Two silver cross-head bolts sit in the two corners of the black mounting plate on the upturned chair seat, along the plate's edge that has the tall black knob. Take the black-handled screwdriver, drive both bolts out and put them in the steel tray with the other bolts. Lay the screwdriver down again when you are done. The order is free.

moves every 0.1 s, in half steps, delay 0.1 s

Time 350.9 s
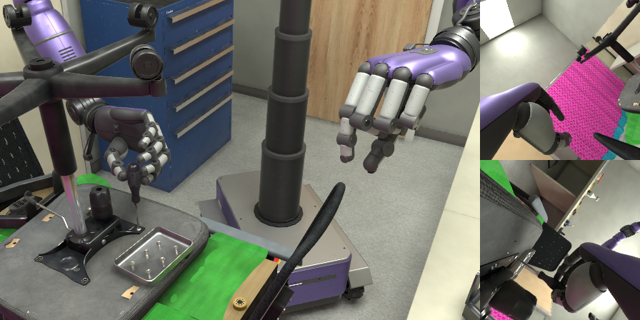C531 R434675521512505401599502512026t524559716i537611720m507611720r478604712l452608691e347560626 L553615451466583456573553544020t526451718i531386719m507424630r483429616l463432605e658543600

Re499522494 Lm498500500e467532491
Re501522494 L500496502i501499500m498500499e467532493
R499506504e503520494 Lm497500499e465530492
Re503520494 L497498504500500500500i501498500
hold
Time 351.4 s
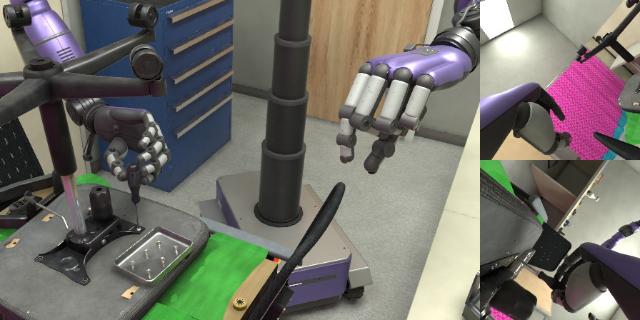C531 R434675522512505401599501512026t524559716i537611720m507611720r478604712l452608691e345561625 L553616451466583456573553544020t526451718i534387719m505423630r483429616l463432605e660545600

Li500498500m497500500
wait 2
Lm499500500
hold
Rt511526491m501490496
R499504504 L499494504
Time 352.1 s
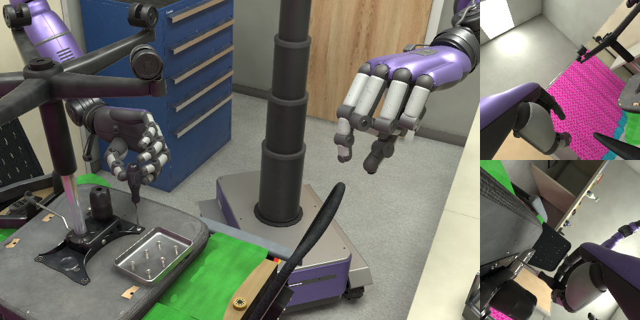C531 R434675522513504401599501513026t524559716i537611720m507611720r478604712l452608691e345561625 L553616451466583456573553544020t526451718i536385719m503424630r483429616l463432605e660545600

Re505516497 Le462524494
Re503518496 Le463526492
hold
Re503518496 Lr499500500e465528492
Re501518496 Le467530493
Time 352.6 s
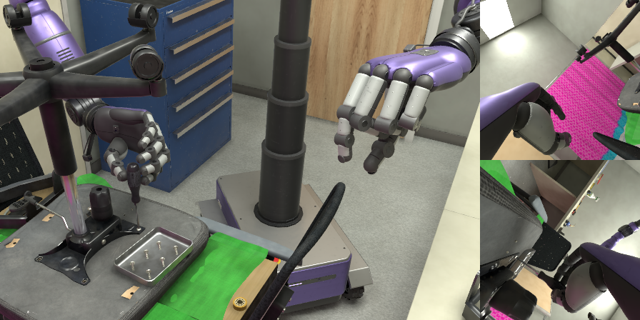C531 R434675521512504401599501512026t524559716i537611720m507611720r478604712l452608691e344561625 L553615451466583456573553544020t526451718i536385719m503424630r483429616l463432605e661545600

Re499518494 Le467532491
Re499518494 Le469532491
Re499518496 Le469532491
R499504504e499520496 Le469534491
Re499520496 Le471534491
